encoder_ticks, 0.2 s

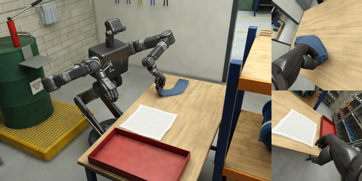R joints 108 84 -73 132 -100 83 -132, 411 -324 162, 0 0 -100, 100 0 0, 45, tips 15 17 124, 21 76 125, 4 77 125, -12 76 122, -28 79 109. L joints 122 22 -109 112 88 -95 142, 452 90 65, -9 -14 -99, -55 -82 17, 0, tips 17 -46 121, 21 -61 126, 4 -55 124, -12 -53 122, -27 -55 109. Torso joints 177. Base. Camera 1431 -1144 953, -61 62 -50, 73 68 -5
3276,3009,1218,3550,911,2992,544,45,15,17,124,21,76,125,4,77,125,-12,76,122,-28,79,109,3436,2300,804,3323,3054,972,3666,0,17,-46,121,21,-61,126,4,-55,124,-12,-53,122,-27,-55,109,177,0,0,2048

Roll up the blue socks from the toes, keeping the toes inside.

3276,3009,1218,3550,911,2992,544,45,15,17,124,21,75,125,4,77,125,-12,77,122,-27,79,109,3435,2303,803,3326,3052,973,3666,0,19,-65,111,20,-42,119,5,-50,122,-12,-53,122,-27,-54,109,177,0,0,2048
